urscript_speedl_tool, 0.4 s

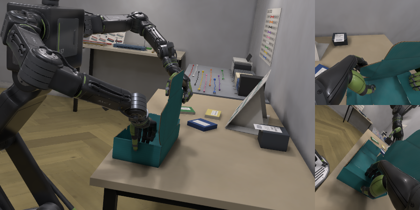R -18 463 1189, 3 98 18, 24 -18 95, 33, tips 15 24 124, 21 70 125, 4 72 126, -13 71 122, -27 73 109. L 114 340 1447, -23 75 -62, -97 -17 15, 56, tips 15 -11 125, 21 -83 125, 4 -83 126, -12 -84 122, -28 -85 110. Base. Camera 1293, 3 26 97, 99 -11 0

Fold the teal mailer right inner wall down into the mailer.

speedl(in_tool([-0.001, -0.010, 0.033, 0.11, 0.00, 0.02]), a=5) # right
rq_move(173) # right
set_thumb([0.000, 0.000, 0.000]) # right
set_index([0.000, 0.002, 0.003]) # right
set_middle([0.002, -0.003, -0.002]) # right
set_ring([0.000, 0.000, 0.000]) # right
set_little([0.000, 0.000, 0.000]) # right
speedl(in_tool([0.000, 0.000, 0.000, 0.00, 0.00, 0.00]), a=5) # left
rq_move(106) # left
set_thumb([0.000, 0.000, 0.000]) # left
set_index([0.000, 0.000, 0.000]) # left
set_middle([0.000, 0.000, 0.000]) # left
set_ring([-0.003, 0.002, 0.000]) # left
set_little([0.000, 0.000, 0.000]) # left
set_base([0.000, 0.000, 0.000])
